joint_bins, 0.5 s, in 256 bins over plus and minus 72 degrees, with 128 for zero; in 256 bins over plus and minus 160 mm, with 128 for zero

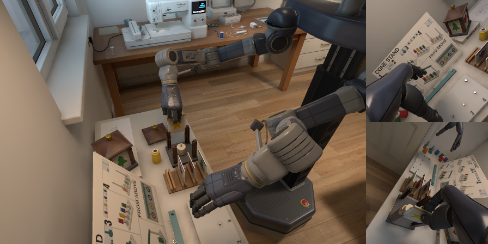R joints 33 72 -57 63 87 -84 -52, 592 -150 173, 2 2 -100, 27 96 2, 0, tips 15 38 125, 24 50 126, 5 53 124, -11 43 56, -22 42 51. L joints -11 72 43 66 -17 -98 -48, 652 241 231, 0 0 -100, -92 40 0, 96, tips 15 12 123, 21 -106 124, 4 -106 125, -12 -107 122, -28 -104 102. Torso joints 521. Camera 834 446 728, -31 -68 -67, -90 43 -2

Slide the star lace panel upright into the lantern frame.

129 118 123 126 124 137 120 1 128 128 128 128 128 128 128 128 128 128 128 128 128 128 128 128 128 128 128 128 128 128 255 128 128 128 128 128 128 128 128 128 128 128 128 128 128 128 129
